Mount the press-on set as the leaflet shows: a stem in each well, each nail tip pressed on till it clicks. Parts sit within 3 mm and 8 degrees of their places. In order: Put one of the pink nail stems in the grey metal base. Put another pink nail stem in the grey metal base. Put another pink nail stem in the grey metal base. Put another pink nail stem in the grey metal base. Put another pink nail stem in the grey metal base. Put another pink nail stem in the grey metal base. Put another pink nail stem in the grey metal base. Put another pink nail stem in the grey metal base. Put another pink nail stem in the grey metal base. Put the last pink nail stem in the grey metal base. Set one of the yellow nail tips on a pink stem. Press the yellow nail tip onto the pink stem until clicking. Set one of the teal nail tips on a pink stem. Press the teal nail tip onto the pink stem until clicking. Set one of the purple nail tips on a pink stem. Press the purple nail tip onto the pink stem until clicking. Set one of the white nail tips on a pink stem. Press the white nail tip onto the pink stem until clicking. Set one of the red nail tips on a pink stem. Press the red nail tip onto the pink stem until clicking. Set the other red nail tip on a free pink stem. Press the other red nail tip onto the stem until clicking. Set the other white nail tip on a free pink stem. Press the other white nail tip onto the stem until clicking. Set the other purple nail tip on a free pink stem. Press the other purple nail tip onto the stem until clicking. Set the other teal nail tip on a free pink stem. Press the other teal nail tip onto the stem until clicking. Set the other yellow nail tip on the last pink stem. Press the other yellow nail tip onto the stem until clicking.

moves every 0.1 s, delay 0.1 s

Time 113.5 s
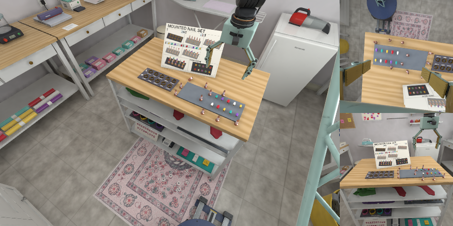C553 R575628416500600500414500552176e566472322

hold
R493507504502500499500
R481519510504500498500
R470530515505499496500
R465535519507499495500
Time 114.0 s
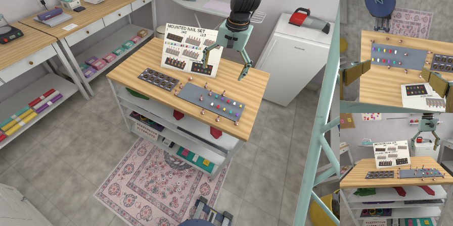C553 R570633419501600503414500552176e564473324

R465534518508499496500
R468530516508499496500
R476523512506500497500
R483516509505500498500
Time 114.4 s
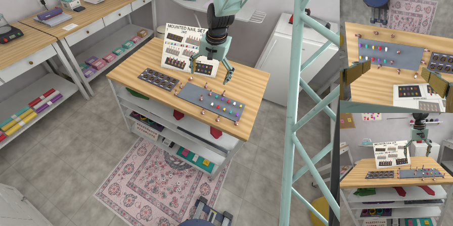C553 R557646426508599511414501551176e554480331

R491508505
hold
R499501500
hold
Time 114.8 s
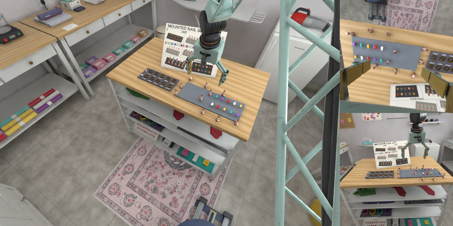C553 R554649428509599514414501551176e550482333

hold
hold
R498501502501500500460
R487506510501500500460
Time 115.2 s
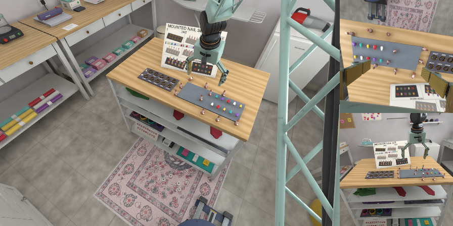C553 R554650428509598515414500551176e550482333

R473511519501500499460
R462517527502500498460
R458518530503500498460
R457519531503500499460
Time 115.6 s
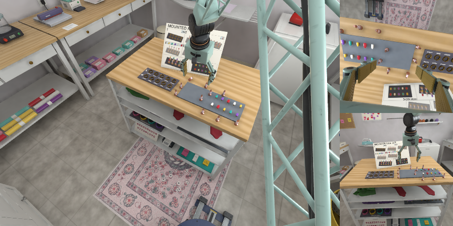C553 R542655436510598516414501551138e544487338

R457519531504500499460
R463518527504500499460
R470516521504500499460
R482515513503500500460
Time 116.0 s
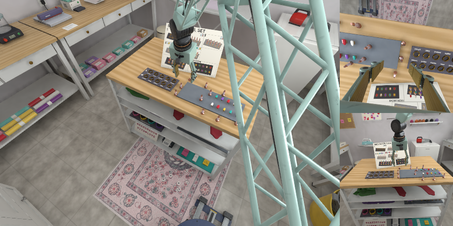C553 R525663448513597519414502551083e530501347

R492514506502500501460
R499508502502500501462
hold
hold
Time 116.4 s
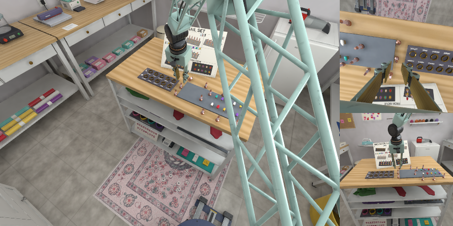C553 R522667450513597520414501552033e529505348

hold
hold
hold
R501511500
R502522500
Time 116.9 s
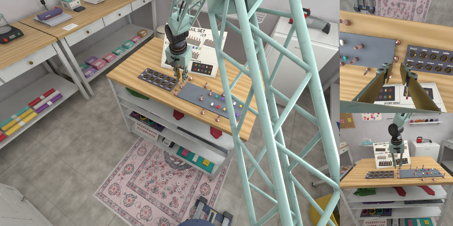C553 R522667450512597521414500552031e529505349

R502529500
R500526500
R500519500
R500514500
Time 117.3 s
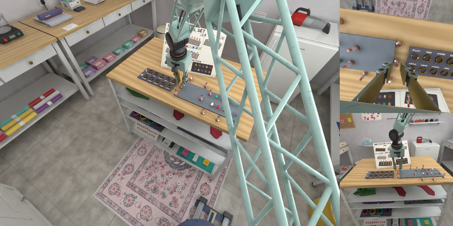C553 R523677450512597520414500552031e528511353

hold
R500501500
hold
R500500500500500500470
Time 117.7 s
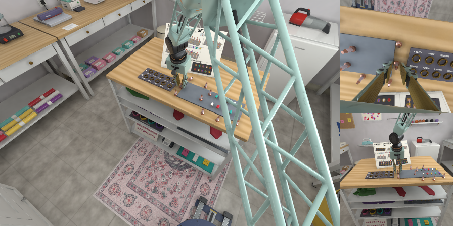C553 R523680450513597521414500552031e528512353

hold
hold
hold
hold
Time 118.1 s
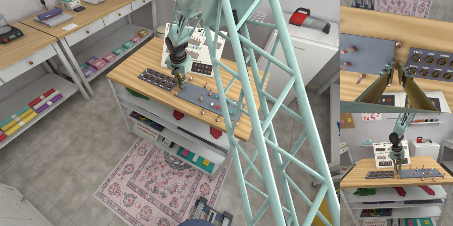C553 R523680450513597521414500552012e528512353

hold
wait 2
R500483500
R498466501
R490453506
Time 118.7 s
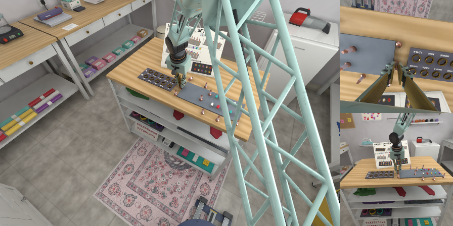C553 R523678450513597521414500552012e528511352

R480458514
R468473523
R459486530
R454498535
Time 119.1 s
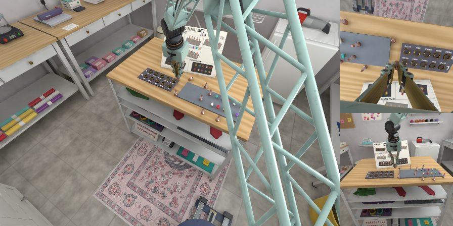C552 R513661457512597520414500552012e523508350

R453501535
R453501534
R452502534
R453503534
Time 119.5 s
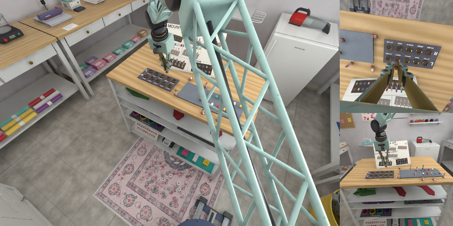C553 R497660469513597518415502552012e515520354

R454503534
R458505532
R462507529
R468515524
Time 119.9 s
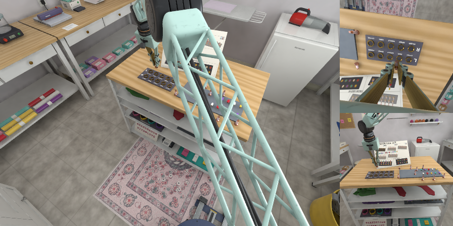C553 R477660483513597518415502552012e503547362

R476525518
R487529511
R494524505
R498514502
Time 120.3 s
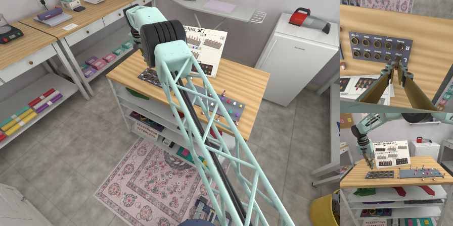C553 R469668489513597519415501552012e499563364

R499506501
hold
hold
hold
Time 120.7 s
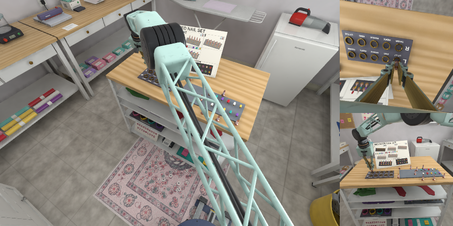C553 R468672490513597521414500552012e499563365

hold
R499505499
R499510499
R499512499
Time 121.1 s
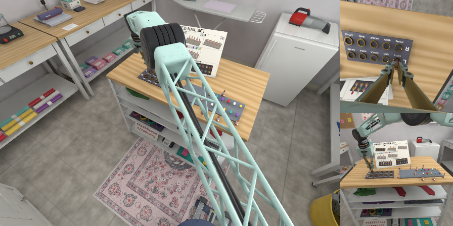C553 R468674490512597520414500552012e498565365

R500510500
R500507500
R500507500
hold
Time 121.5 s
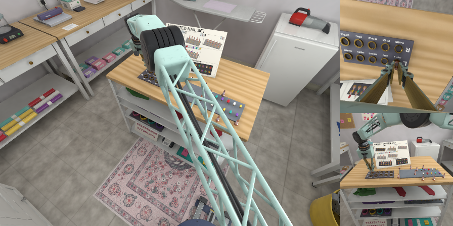C553 R468677490513597521414500552012e498566365

hold
hold
R500501500500500500515
hold
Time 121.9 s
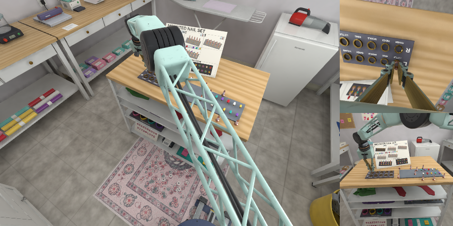C553 R468678490513597521414500552012e498566365

hold
hold
hold
R500500500
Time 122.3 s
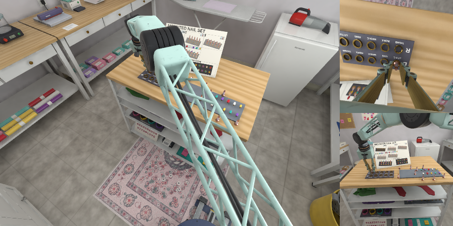C553 R468678490513597521414500552027e498566365

hold
hold
R501484498
R503469496500500500503
R510462487
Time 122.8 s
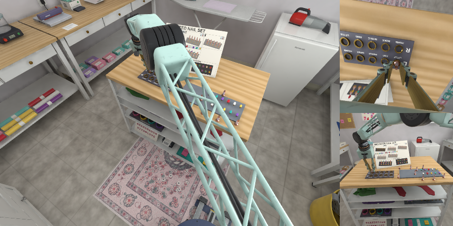C553 R469674489513597521414500552027e498564364

R517471479
R523481472
R527487467
R531496462498500500500
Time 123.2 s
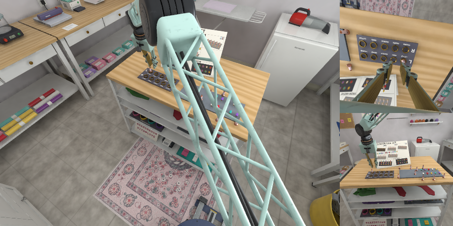C553 R477663478512597523414499551030e504534358

R533499459
R534499458
R534499458
R534500458
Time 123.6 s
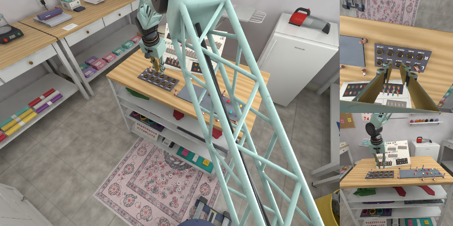C553 R489663463512597523414498551030e509518352

R534500459
R534500459
R534500460
R531500463
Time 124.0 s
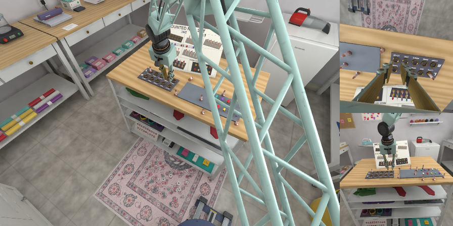C553 R503663446512597523414498551030e517503344

R527502468
R520505477
R511510488
R504511496
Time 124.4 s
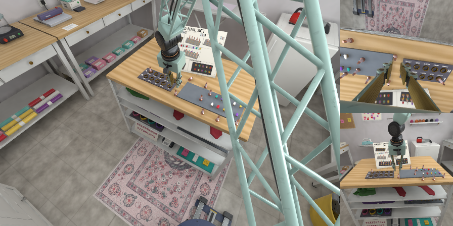C553 R513664434512597523414498551030e522494339

hold
R500501500
hold
hold
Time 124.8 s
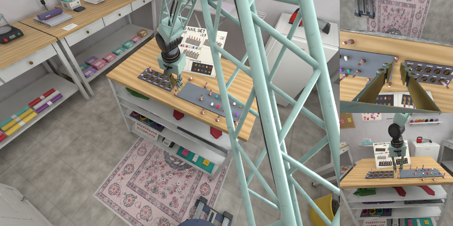C553 R513666433512597521414500551030e522496340

hold
hold
R500511500
R501522500
R501529500
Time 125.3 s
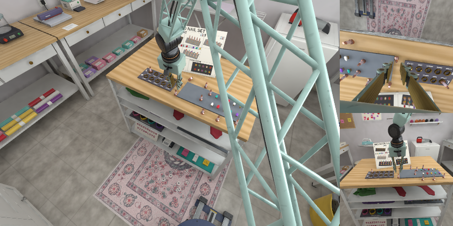C552 R513669433513597521414500551030e522498343

R500526500
R500519500
R500514500
R500507499
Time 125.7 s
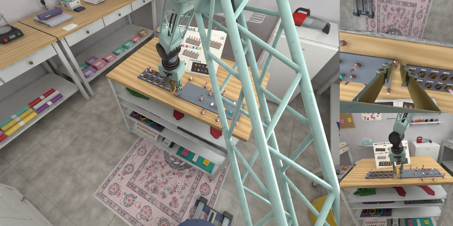C553 R513679433513597520414500551030e521504346

hold
hold
R500500500500500500470
hold
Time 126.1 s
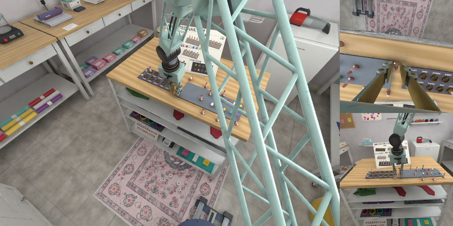C553 R513680433513597521414500551030e521504346

hold
hold
hold
hold
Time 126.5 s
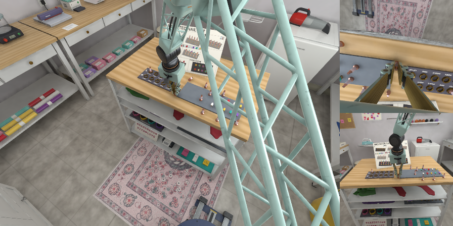C553 R513680433513597521414500551012e521504346

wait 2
R500484501
R500468502
R495455507
R489458515
